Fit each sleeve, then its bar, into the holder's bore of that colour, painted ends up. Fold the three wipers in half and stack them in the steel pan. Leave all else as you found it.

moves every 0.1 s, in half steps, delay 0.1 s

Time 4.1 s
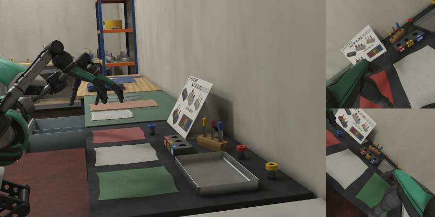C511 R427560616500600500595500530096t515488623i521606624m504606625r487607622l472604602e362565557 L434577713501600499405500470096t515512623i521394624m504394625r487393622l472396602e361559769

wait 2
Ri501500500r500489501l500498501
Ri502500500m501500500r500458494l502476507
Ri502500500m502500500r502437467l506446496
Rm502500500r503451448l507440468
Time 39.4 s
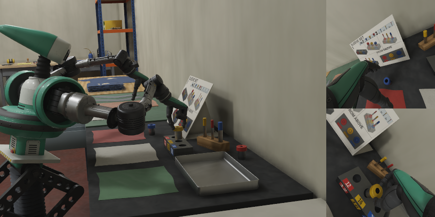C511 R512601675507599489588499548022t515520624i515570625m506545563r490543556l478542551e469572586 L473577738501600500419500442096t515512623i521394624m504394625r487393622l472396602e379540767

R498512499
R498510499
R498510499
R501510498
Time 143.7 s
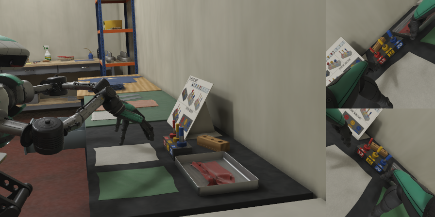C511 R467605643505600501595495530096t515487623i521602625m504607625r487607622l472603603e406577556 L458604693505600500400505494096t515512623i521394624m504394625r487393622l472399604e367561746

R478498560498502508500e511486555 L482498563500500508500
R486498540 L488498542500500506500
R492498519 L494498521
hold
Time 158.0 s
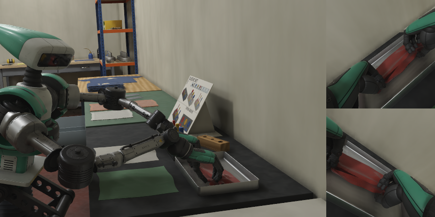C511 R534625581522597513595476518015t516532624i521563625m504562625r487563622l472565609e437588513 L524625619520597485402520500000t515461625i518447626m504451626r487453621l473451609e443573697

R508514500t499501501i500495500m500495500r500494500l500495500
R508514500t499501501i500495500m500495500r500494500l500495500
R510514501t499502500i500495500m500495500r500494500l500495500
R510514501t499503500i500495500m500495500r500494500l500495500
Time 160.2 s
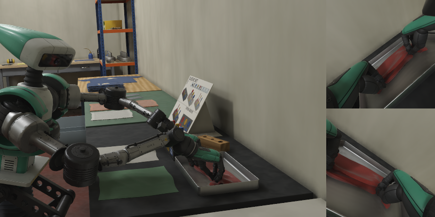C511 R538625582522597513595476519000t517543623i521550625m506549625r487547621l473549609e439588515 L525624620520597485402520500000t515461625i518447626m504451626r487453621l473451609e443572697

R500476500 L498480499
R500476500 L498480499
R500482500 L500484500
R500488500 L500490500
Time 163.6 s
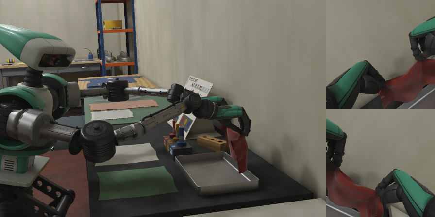C511 R563587587548586518585450515000t517543623i521550626m506549625r487547621l473549609e449576529 L556587625552584486415552495000t516461625i518447626m504451626r487453621l473451609e448562688

hold
hold
hold
hold
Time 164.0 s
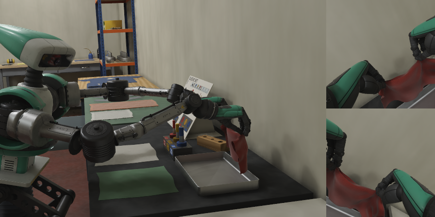C511 R563587587548586518585450515000t517543623i521550626m506549625r487547621l473549609e449576529 L556587624552584486415552495000t516461625i518447626m504451626r487453621l473451609e448562688

hold
hold
hold
hold
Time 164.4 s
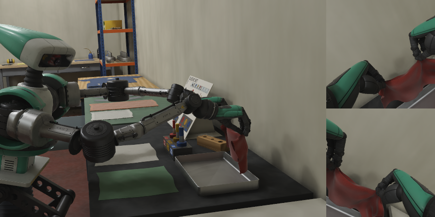C511 R563587587548586518585450515000t517543623i521550626m506549625r487547621l473549609e449576529 L556587625552584486415552495000t516461625i518447626m504451626r487453621l473451609e448562688

hold
R508494502501500498500 L510492503499500498500
R520488504501500496500 L520486504500500494500
R534482506500502492500 L533482508500500492500
R542482506501502488500 L541484508499498489500
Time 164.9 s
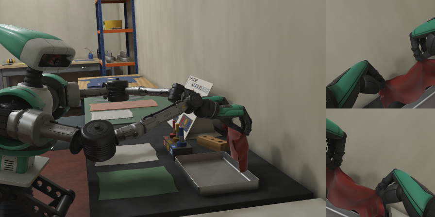C511 R565586587549585518585449514000t517543623i521550626m506549625r487547621l473549609e450575531 L558585625553583486415553495000t516461625i518447626m504451626r487453621l473452609e448562687

R538500507503500488500 L540502507499498489500
R526524503502500492500 L527526506500498492500t502475489i502517493m501508496
R510546501 L510544503t503471487i501519492m501509495e500520494
R496550499 L494548498t501477491i501516494m500508497e496520505
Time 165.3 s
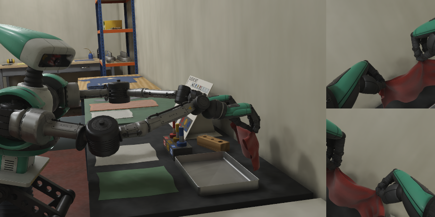C511 R573587588554582519581443513000t517543623i521550626m506549625r487547621l473549609e452575538 L566587627559580487419558494000t516460625i519447626m505451626r487453621l473452609e450565683

R472546496499500502500e488524469 L472544496499500502500t500477491e492516519
R453538490498500508500e482522453 L454540493500502508500i498515494
R443530488497500512500e478518446 L442530491500502513500
R439530488498498514500 L436532490500502515500
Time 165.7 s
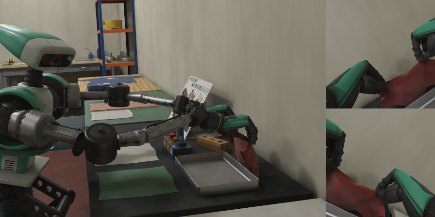C511 R568595587553583518582445513000t517543623i521550626m506549625r487547621l473549609e450579532 L562595626557581486418557494000t516461626i519448626m503453626r487453621l473452609e448567686

R439534488498498514500 L438532490500502513500t501474489i498515493m502506496
R441532489499498512500 L442532491500502513500t502471487i497517493m502507496
R440536491497500512500 L442534491501502511500t503467485i497518492m502509495
R442534491497500512500 L442534491501502511500t505463481i498520490m501511493e489504522
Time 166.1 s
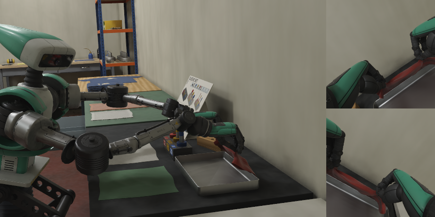C511 R556602585546587517586452515000t517543623i521550626m506549625r487547621l473549609e445583522 L549602624550586486413550495000t515461626i521450625m504452626r487453621l473452609e446569692

R446534491497498512500 L445536490501502511500t503470487i498516493m500509495
R451534490499498512500 L450534492501502511500t502474489i498514494m498508495
R455536491499498512500 L455538491500502513500t501476490i497513494
R460534493499498512500 L460534493500502513500t501479491i496509496
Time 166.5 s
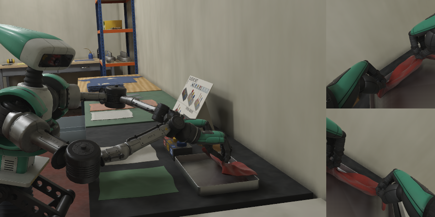C511 R544610583538591516590460516000t517544622i521551626m506549625r487547621l473549609e439587514 L537610622543589486410543497000t516457625i524454624m504450627r487453621l473452609e443572697

R464536494496498513500 L464534496500502515500
R466534494496500513500i497476488 L466534496500502513500m502508496
R466534494496500513500 L466534494500502513500e496502505
R466534494499498512500 L466534494500502513500
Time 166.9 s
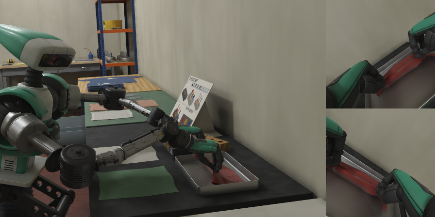C511 R537617581531594514593467518000t517545622i522551626m506549626r487547621l473549609e437588512 L530617621535592485406535498000t515457624i520450625m502450626r487453621l473452609e442573698

R473530494499498510500 L472528496500502513500t502480492
R478522496498500508500 L478524498
R488512499498500506500 L488512499501500504500
hold
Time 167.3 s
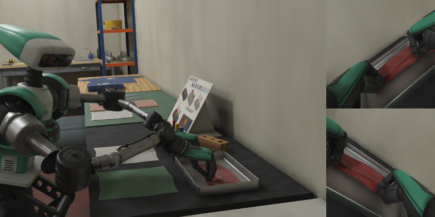C511 R531623580524596513595474518000t517545622i522551626m506549626r487547621l473549609e435589510 L524623620528595485404528499000t515457625i520450625m503450627r487453621l473452609e442574699

hold
hold
hold
R500502500 L500502500
R500504500t503530483 L500504500l500499500
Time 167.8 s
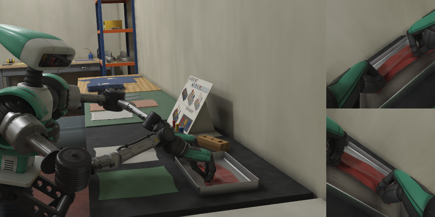C511 R530624580523597513595475519000t517545622i522551626m506549626r487547621l473549609e434589510 L523624620527595485404527499000t515457625i520450625m503450627r487453621l473452609e442574699

Rt502520490i498486494m499495496r500505501l499504501 Lt502488495i501506498m501502497r500495501l499495500
Rt499499499i499503499m499508499r500511501l499511501 L500502500t501503498i501493500m501491499r499486501l498486501
Rt498483502i500514500m498515500r500515501l499520501 Lt500514500i501486501m501488500r499483500l499484500
Rt499481503i498514500m499518502r501510500l501511499 Lt500517500i500484499m501487499r501489500
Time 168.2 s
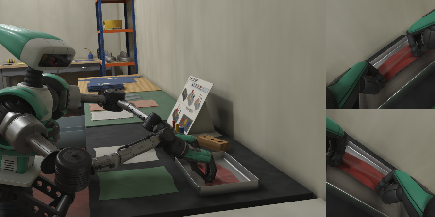C511 R530624580523597513595475519000t516544622i522554626m505553624r487555622l472557610e434589510 L524624620527595485404527499000t515458623i521447626m503445626r487444622l471442610e442575699

Ri499511500m499510501r500509499l501505499 Lt500512501m500490500r501492500l501494499
Rt500494501l501503499 Li500495499m500495499l501496500
Rr500504500 Li500499500
Rl500503500 Ll500498500
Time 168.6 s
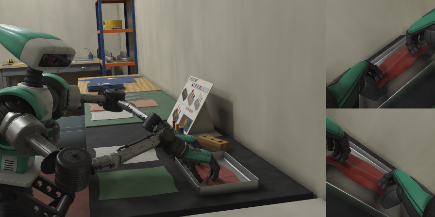C511 R530624580523597513595475519024t515527625i521567626m504566626r487566621l473567609e434589510 L524624620527595485404527499025t515473624i521433625m504433625r488434622l472432609e442575699

hold
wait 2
R496488499t500495500i500504500m500505500r500505500l500505500e500490494 L494488500t500506500i500494500m500494500r500494500l500494500
R492476500i500505500m500506500r500506500l500506500e499486489 L490474499
R486460498e498482487 L486456498
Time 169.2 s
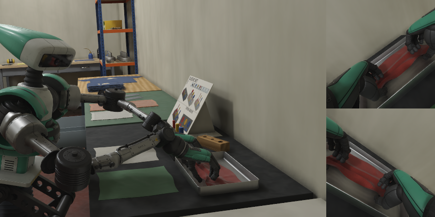C511 R530623580523597513595475519029t515524625i521569626m504569626r488569622l473572609e434589510 L523623620527595485404527499031t515476624i521430625m504430625r488430622l472428609e442574699

R481450501t500499500i500501500m500501500r500501500l500501500 L482446497r500498500l500498500
R478446510t500495500i500505500m500505500r500505500l500505500 L483438501t500506500i500494500m500494500r500493500l500493500
R476454524499500504500t500489500i500511500m500510500r500510500l500508500 L485436508501500502500t500512500i500488500m500488500r500488500l500488500e496466513
R475464549496500507500t500485500i500515500m500515500r500514500l500515499 L488424521502500507500t500516500i500484500m500484500r500486500l501488500e493456517
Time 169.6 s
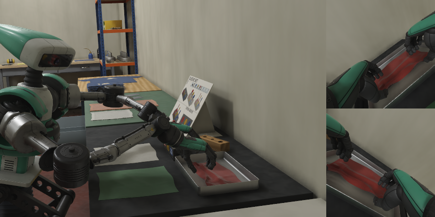C511 R526614581523597513595475519040t515520625i521574626m504575626r488575622l473577610e434585508 L520612620527595485404527499043t515482624i521424625m504424625r488423622l472421609e441570701

R474474576492500512500t500483500i500517500m500517500r500516500l500513498 L489410530505502510500t500517500i500483500m500483500r500483500l501489498e491450518
R470480595492498514500t500482500i500517500m500517500r500517500l500513497 L492402543507502512500t500518500i500483500m500483500r500484499l501489496e488450519
R468482603491500516500t500482499i500514500m500517500r500518500l500512495 L489402553507502512500t500517498i500484499m500483500r500486499l500490496e483452524
R467482605491500516500t500487498i500509499m500513499r500511500l500510496 L488412571509500513500r500491500e474458532
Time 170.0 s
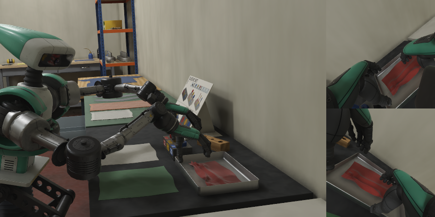C511 R520609596515599509597484520084t515497625i521597626m504596626r487596622l472595607e441583516 L517594627521597489402521500088t515505625i521401625m504402625r487402622l474407608e439561705

R467480607491500516500i500507498r500508499l500508496 L481430586508500515500r500494500l499493497e465468540
R467482599492498514500 L479456600508502515500r500496500l499493496e457482548
R471484585492498512500r500502500 L477476608506502514500l499495497e449492552
R480488561493500508500 L478492612507502512500
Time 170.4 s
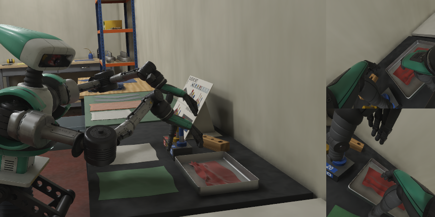C511 R513605617504600502598496521096t515488623i521606624m503606625r487607621l472604602e450580534 L513582645511599494401512502096t515512623i521394624m504394625r487394622l472397603e432555713

R489492538496500505500 L476496610507500512500
R496498515 L479500602507500512500
R499498504 L480498590507500510500
L487500567506500508500
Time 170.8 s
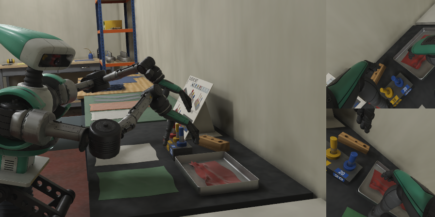C511 R511604624500600500598500521096t515488623i521606624m503606625r487607622l472605602e452578543 L508582667503600498400503503096t515512623i521394624m504394625r487393622l472396602e422555722

L490500541
L496500520501500502500
hold
hold
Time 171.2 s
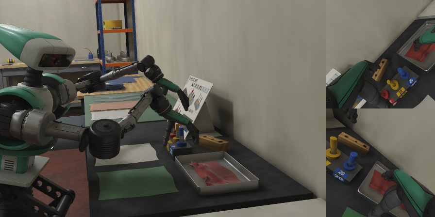C511 R511604624500600500598500521096t515488623i521606624m503606625r487607622l472605602e452578543 L507582675500600500400500503096t515512623i521394624m504394625r487393622l472396602e417556726

hold
hold
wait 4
B496502501
B487506503
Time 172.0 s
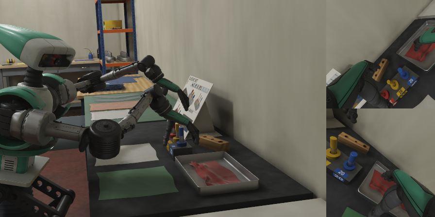C511 R511604624500600500598500521096t515488623i521606624m503606625r487607622l472605602e452578542 L507582674500600500400500503096t515512623i521394624m504394625r487393622l472396602e417556726

B474512506
B462517509
B453521512
B447524513
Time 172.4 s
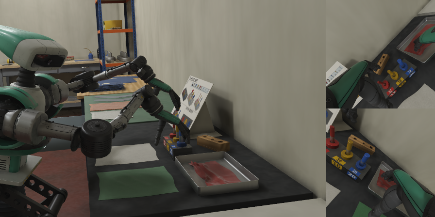C511 R500605631500600500597500523096t515488623i521606624m503606625r487607622l472605602e444578548 L494582682500600500400500501096t515512623i521394624m504394625r487393622l472396602e406556730

B445525514
B445525513
B449523513
B455520511
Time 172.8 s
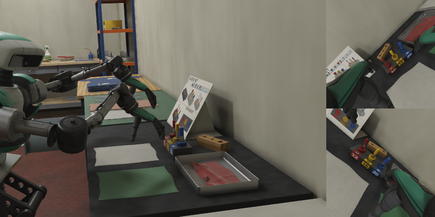C511 R473604648500600500596500527096t515488623i521606624m503606625r487607622l472605602e419578563 L465582698500600500400500497096t515512623i521394624m504394625r487393622l472396602e373556744

B464516509
B475511506
B488506503
hold
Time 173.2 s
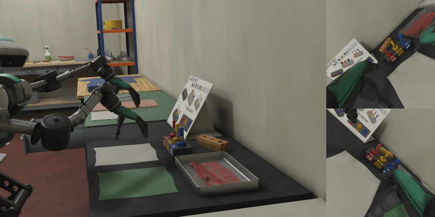C511 R461604655501600500596499529096t515488623i521606624m503606625r487607622l472605602e410578568 L452581705501600500400501495096t515512623i521394624m504394625r487393622l472396602e360556748

hold
hold
hold
hold
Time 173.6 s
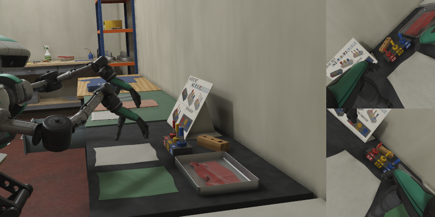C511 R462605654500600500596500529096t515488623i521606624m503606625r487607622l472605602e409578569 L453582705500600500400500495096t515512623i521394624m504394625r487393622l472396602e359556748

hold
hold
hold
hold
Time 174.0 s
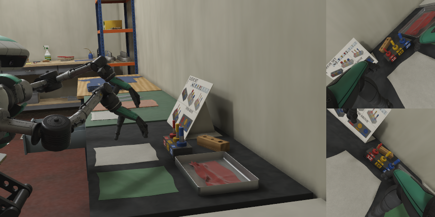C511 R461604654500600500596500529096t515488623i521606624m503606625r487607622l472605602e409578569 L453582705500600500400500495096t515512623i521394624m504394625r487393622l472396602e359556748

hold
hold
hold
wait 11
L500510500
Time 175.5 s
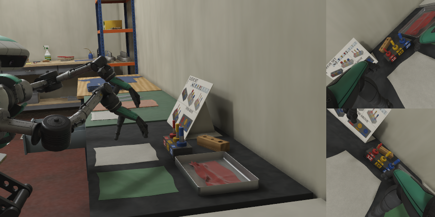C511 R461604654500600500596500529096t515488623i521606624m503606625r487607622l472605602e409578569 L453582705500600500400500495096t515512623i521394624m504394625r487393622l472396602e359556748

L500524500
L500550500
L500570500
L502582501
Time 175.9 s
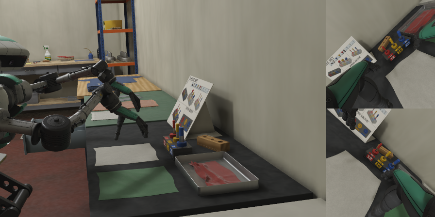C511 R461604654500600500596500529096t515488623i521606624m503606625r487607622l472605602e409578569 L453589705500600500400500495096t515512623i521394624m504394625r487393622l472396602e359557749

L502578501
L500560500
L500538500
L500516500
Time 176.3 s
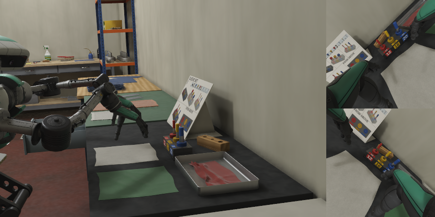C511 R461604654500600500596500529096t515488623i521606624m503606625r487607622l472605602e409578569 L453603705500600500400500495096t515512623i521394624m504394625r487393622l472396602e357562750

hold
hold
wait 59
R500510500 L498512499
R499526502501500498500 L498526499
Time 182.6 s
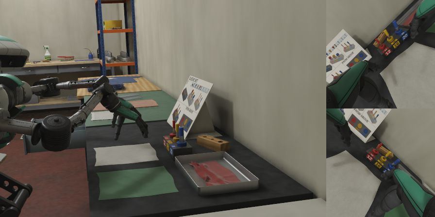C511 R461604654500600500596500529096t515488623i521606624m503606625r487607622l472605602e409578569 L453604705500600500400500495096t515512623i521394624m504394625r487393622l472396602e357563750

R499552504 L498552499501500498500e493508504
R498570506501500496500 L498570499499500496500
R500578506 L496578499
R499570504 L496570501
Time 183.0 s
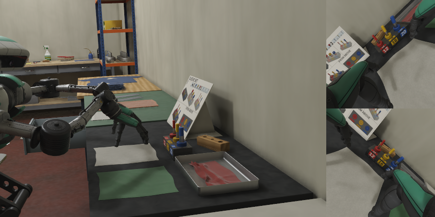C511 R461613655502600500596498529096t515488623i521606624m503606625r487607622l472605602e408582568 L453613705502600500400502495096t515512623i521394624m504393625r487393622l472396602e356565750

R499558502 L498558501501500498500
R500546500 L500546500
R500532500e495508496 L501534498
R498520499 L498522499
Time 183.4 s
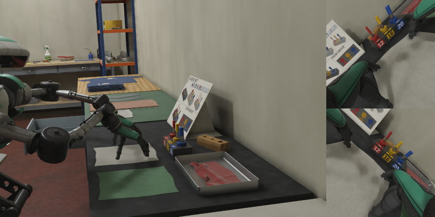C511 R462626656502600500596498529096t515488623i521606624m503606625r487607622l472605602e406588568 L453626705503600500400503495096t515512623i521394624m504393625r487393622l472396602e356569750

R498510499 L498510499
R498510499500500500500
Rt501500500m501500501
Lt501500500
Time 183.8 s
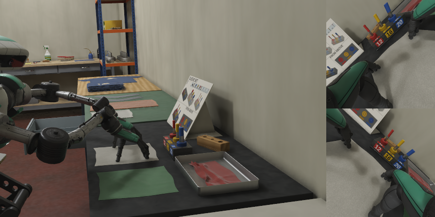C511 R461628656503600501596497529096t514488623i521606624m503607625r487607622l472605602e406588568 L453628705503600500400503495096t514512623i521394624m504393625r487393622l472396602e356569750

hold
Lt502500500m501501501
Rm501499500
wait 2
R500510500 Lt502499500
Rt502500500m501499501 Lt502498500
Lt503496501
